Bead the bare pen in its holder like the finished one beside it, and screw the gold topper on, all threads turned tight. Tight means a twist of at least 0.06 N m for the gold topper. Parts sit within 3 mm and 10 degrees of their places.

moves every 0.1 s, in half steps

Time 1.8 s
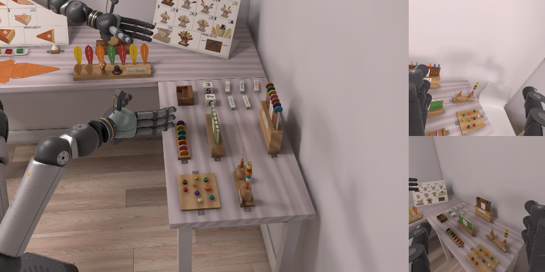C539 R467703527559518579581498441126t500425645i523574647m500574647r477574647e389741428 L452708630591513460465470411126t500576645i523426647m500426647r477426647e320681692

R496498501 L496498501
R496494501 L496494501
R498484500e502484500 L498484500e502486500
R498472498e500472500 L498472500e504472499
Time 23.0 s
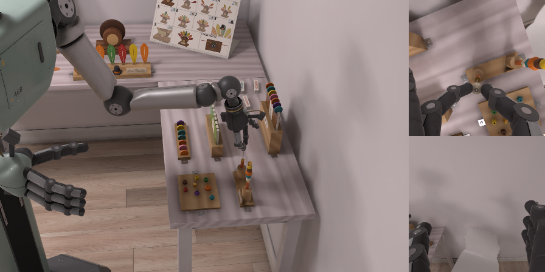C539 R444666427598518513513498401126t500425645i523574647m500574647r477574647e318704414 L542787587528596496468506405010t500514645i523408638m500487646r477407637e436746591

L498554502
L498554502
L498544502
L498532502i500497498m500504499r500498498
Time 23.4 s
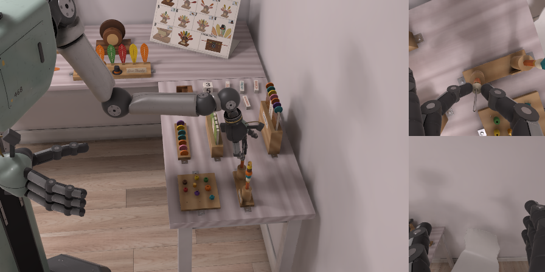C539 R444666427598518513513498401126t500425645i523574647m500574647r477574647e318704414 L542797587528596496468506405010t500514645i523408638m500487646r477407637e435747590

L498516502t500499500i500499499m500501500r500499499
L498506502t500501500i500501500m500499500r500499500
Li500501501
Lt500501500i500502502m500499500
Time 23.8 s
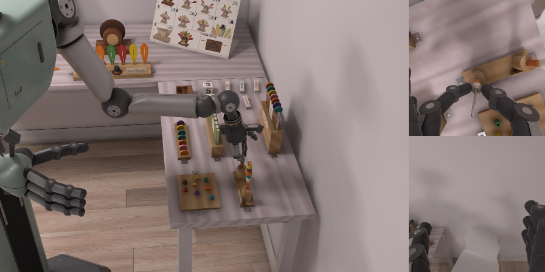C539 R444666427598518513513498401126t500425645i523574647m500574647r477574647e318704414 L542799587528596496468506405012t500515645i523408638m500485647r477408638e435747590

Lt500502500
Lt500504500i500501500m500497500r500501501
Lt500505500i500495497m500495500r500497498
Li500491493r500494495
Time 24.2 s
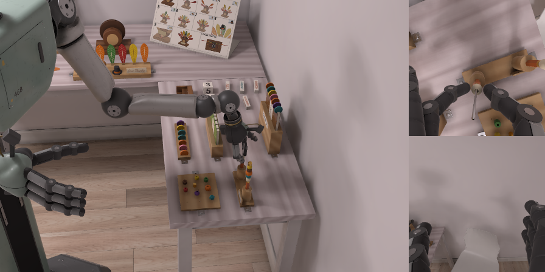C539 R444666427598518513513498401126t500425645i523574647m500574647r477574647e318704414 L542799587528596496468506405019t500519645i523409639m500482647r477406636e435747590

Li500492494r500493495
hold
Li500496497
Li500496497r500496496
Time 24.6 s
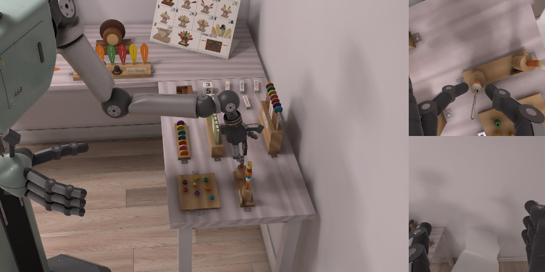C539 R444666427598518513513498401126t500425645i523574647m500574647r477574647e318704414 L542799587528596496468506405023t500521645i523404635m500480647r477401632e435747590

L494498503i500496497r500496497
L479494508i500496496
L468492512i500496496
L474494511e478512512
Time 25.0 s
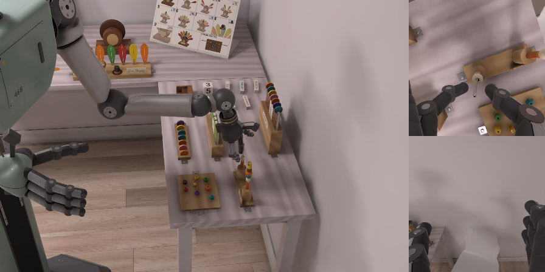C539 R444666427598518513513498401126t500425645i523574647m500574647r477574647e318704414 L538798589528596496468506405023t500521645i523403634m500480647r477397629e431749590

Li500498498e493504516
hold
Lm500501500e502500512
L486492499498504500500t500503500m500498500
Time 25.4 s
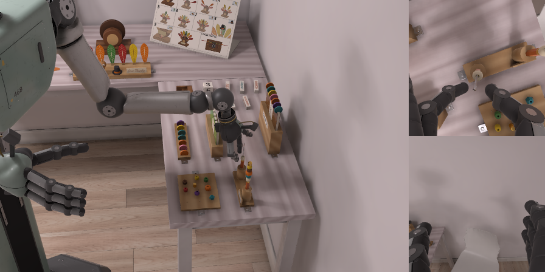C539 R444666427598518513513498401126t500425645i523574647m500574647r477574647e318704414 L537798589528596496468506406023t500521645i523404635m500481647r477397629e430749593

L463478497498510498500
L445478476496520499500
L437488449496526499500
L436496431496530499500
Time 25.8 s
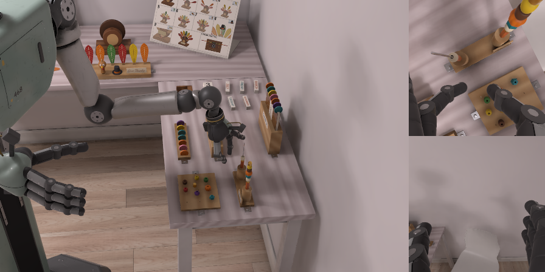C539 R444666427598518513513498401126t500425645i523574647m500574647r477574647e319704414 L525794581528595490454504412027t500523645i523404635m500479647r477397629e421753589

L438500428496532499500
L443508433494532499500
L448518443494532499500
L464536462496530499500
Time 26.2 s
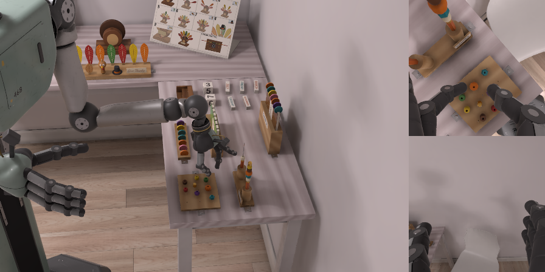C539 R444666426598518513513498401126t500425645i523574647m500574647r477574647e319704414 L514797567526595480434502425027t500524645i523404635m500478647r477397629e410754580

L478558482496528499500
L491560496496522499500e505498495
L498546500496516501500
L501528504498510500500
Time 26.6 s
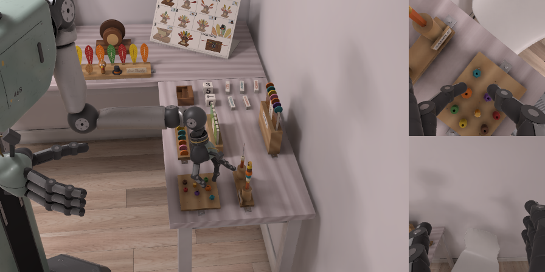C539 R444666427598518513513498401126t500425645i523574647m500574647r477574647e319704414 L512809565522594474423501436027t500524645i523404635m500478647r477397629e409754578

hold
hold
hold
hold
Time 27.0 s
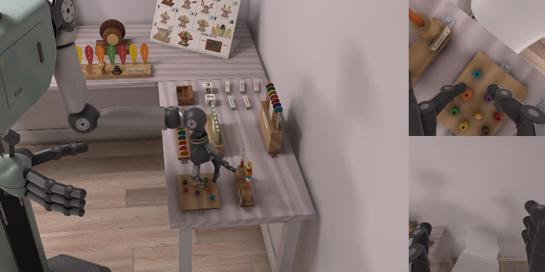C539 R444666427598518513513498401126t500425645i523574647m500574647r477574647e319704414 L512809565522594474423501437027t500524645i523404635m500478647r477397629e410754578

L504520497
L507538493
L508542490
L509538492
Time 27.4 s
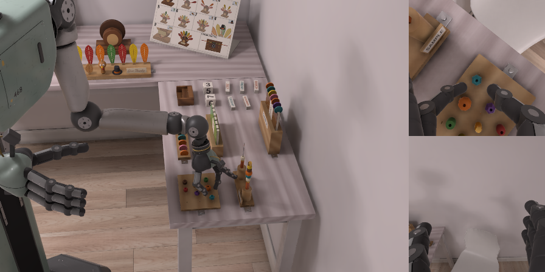C539 R444666427598518513513498401126t500425645i523574647m500574647r477574647e319704414 L514817563522594474423501437027t500524645i523404635m500478647r477397629e411754581

L507534493
L505526495t500498500i500493494m500502500
L503514495t500494500m500506500
L502506500
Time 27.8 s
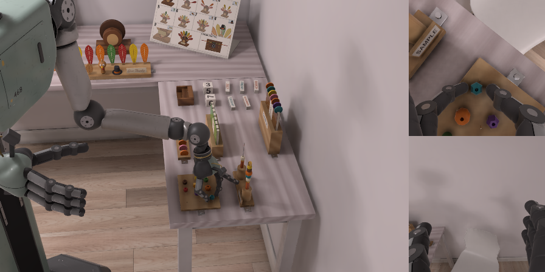C539 R444666427598518513513498401126t500425645i523574647m500574647r477574647e319704414 L515822561522594474423501436022t500521645i523401632m500482647r477397629e413754583

L500502502t500494500m500506500
Lt500494500m500506500
L498502502t500494500m500506500
Lt500499499m500502499
Lt500496498i500499499m500507497r500502502
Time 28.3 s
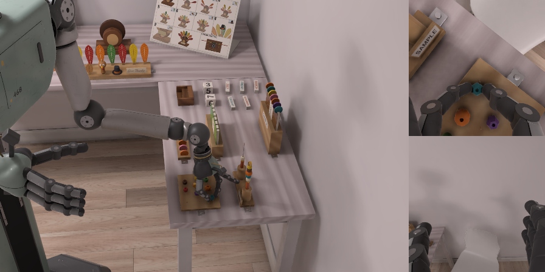C539 R444666427598518513513498401126t500425645i523574647m500574647r477574647e319704414 L515822561522594474423501436013t500517645i523399631m500486647r477397629e413754583

Lt500494497i500503502m500510495r500505505
L500498502i500505504m500509496r500506505
L499482504i500505504r500507505
L501464504t500495499i500503502m500507498r500506505
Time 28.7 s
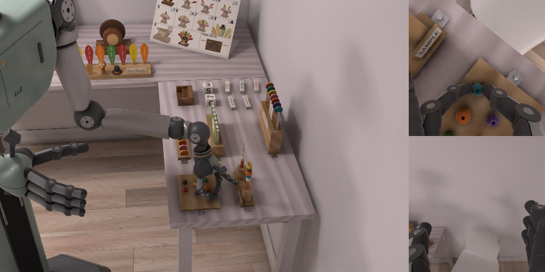C539 R444666427598518513513498401126t500425645i523574647m500574647r477574647e319704414 L515820562522594474423501436012t500516645i523407637m500487646r477405635e413754582

L499456506500498500500t500496499i500500499m500505499r500506504
L501454508500494500500i500497498
L505454513500486500500r500501500
L508450521500478500500i500495496m500506498r500501500
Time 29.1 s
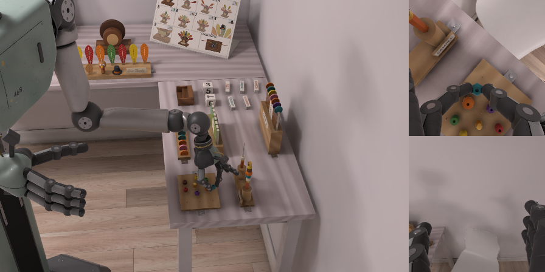C539 R444666427598518513513498401126t500425645i523574647m500574647r477574647e319704414 L516810563524594476428501431012t500516645i523407637m500486647r477409638e412754580

L511442526500470500500
L514434530500466500500
L514430532500466500500
L514428532500466500500
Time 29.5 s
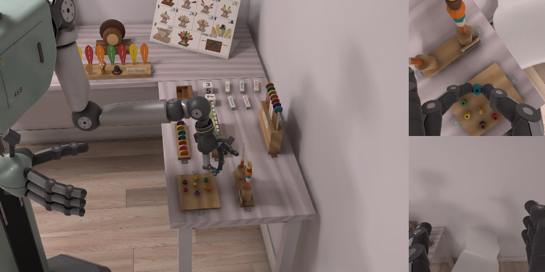C539 R444666427598518513513498401126t500425645i523574647m500574647r477574647e319704414 L519795570530594482447501415012t500516645i523409639m500486647r477410638e412754581

L514430532500466500500
L514432532500466500500m500507497
L518438531500464500500t500497499m500506498
L522452528500466500500t500496499m500507498
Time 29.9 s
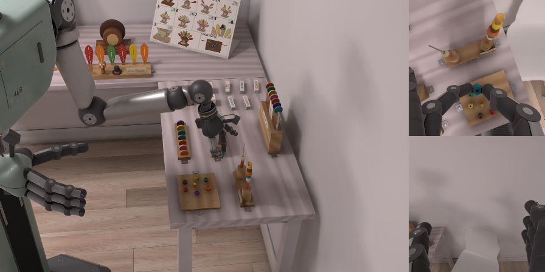C539 R444666427598518513513498401126t500425645i523574647m500574647r477574647e319704414 L523782576533594490471501404012t500516645i523409639m500486647r477410638e416754587

L537464536500466500500i500496497m500507497r500501501
L551472543500466500500r500502502
L556484540500470500500t500496499m500505498r500501501
L554494537500472500500
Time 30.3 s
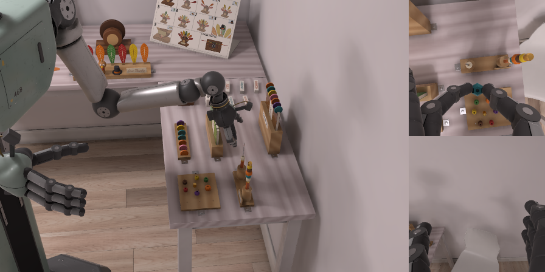C539 R444666427598518513513498401126t500425645i523574647m500574647r477574647e319704414 L532777583534594498492500400012t500517645i523408638m500487647r477411639e426751594

L540498527500478500500r500499499
L524498520500486500500
L510498512500492498500
hold
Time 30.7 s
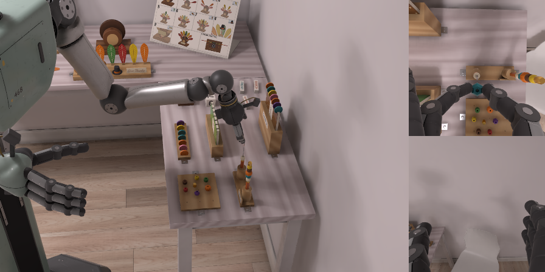C539 R444666427598518513513498401126t500425645i523574647m500574647r477574647e318704414 L539777588535594502504500400012t500517645i523408638m500487647r477410639e432749597

hold
hold
L509504502
L519508503
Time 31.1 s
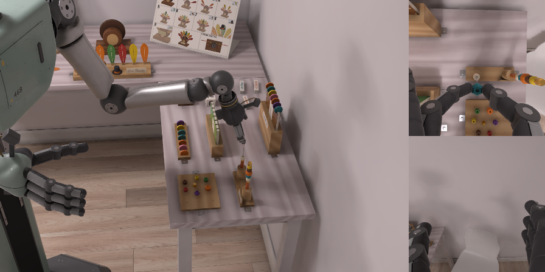C539 R444666427598518513513498401126t500425645i523574647m500574647r477574647e319704414 L540778588535594502504500400012t500517645i523408638m500487647r477410639e432748597

L515512503
L505516503
L500516502
L498518502
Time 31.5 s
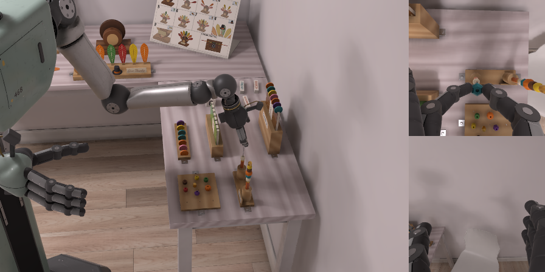C539 R444666427598518513513498401126t500425645i523574647m500574647r477574647e319704414 L542781588535594502504500400012t500517645i523408638m500487647r477410639e434748596

L496526503
L498538502
L498548502
L498550502
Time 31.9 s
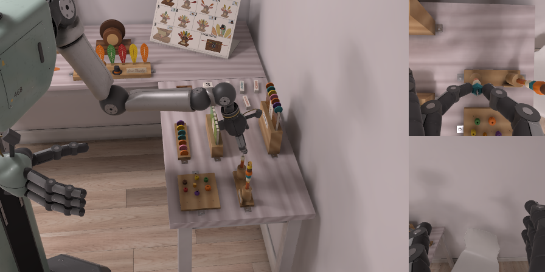C539 R444666427598518513513498401126t500425645i523574647m500574647r477574647e319704414 L542790588535594502504500400012t500517645i523408638m500487647r477410639e432749595

L498540502500500500500
L498530502t500497499m500504499r500499500
L498516502t500499500i500499499m500501500r500499500
Lt500501500i500499500m500499500r500501500
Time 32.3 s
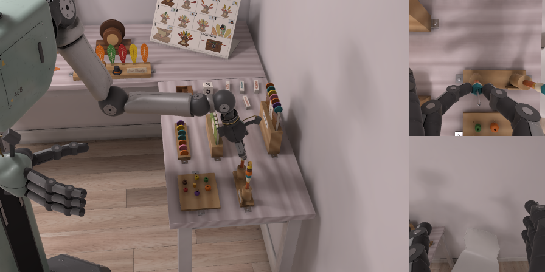C539 R444666427598518513513498401126t500425645i523574647m500574647r477574647e319704414 L542796588535594502504500400013t500517645i523409638m500486647r477409638e431749595

L498500500
Lt500501500i500499499
Lt500502500m500499500
Lt500504500m500497500r500499500
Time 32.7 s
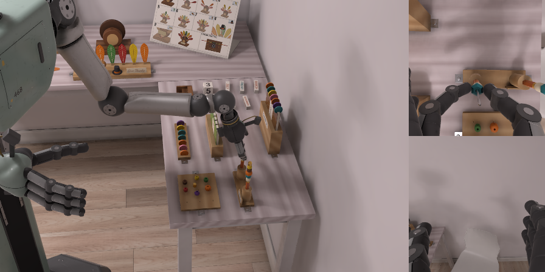C539 R444666427598518513513498401126t500425645i523574647m500574647r477574647e319704414 L542796587535594502504500400016t500518646i523408638m500484647r477411639e431749595

Lt500506500i500497498m500493500r500495497
Lt500504500i500493495m500495500r500493495
Li500492494r500491494
Li500494495r500492494
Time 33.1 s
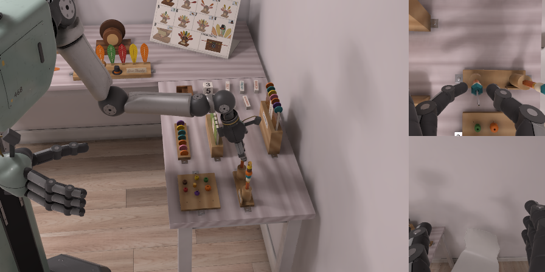C539 R444666427598518513513498401126t500425645i523574647m500574647r477574647e319704414 L542796587535594502504500400026t500523646i523401633m500479647r477402633e431749595

Lt500500499i500496496r500494496
L496498503i500497497
L478494502i500497497r500498498
L455492498500502500500t500501500i500497498m500499500
